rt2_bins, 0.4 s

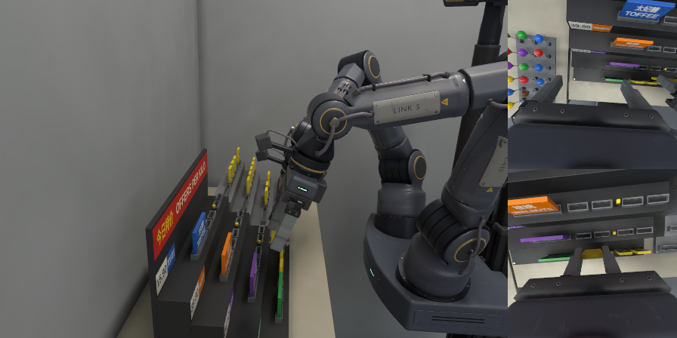R 439 110 177, 34 -1 -94, -1 -100 1, 35. L 424 334 274, 34 0 -94, 0 -100 0, 107. Base. Camera 421 1008 620, 7 -94 -33, -100 -8 2

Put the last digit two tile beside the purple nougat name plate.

0 153 145 100 128 128 128 192 128 128 128 128 128 128 7 128 128 128
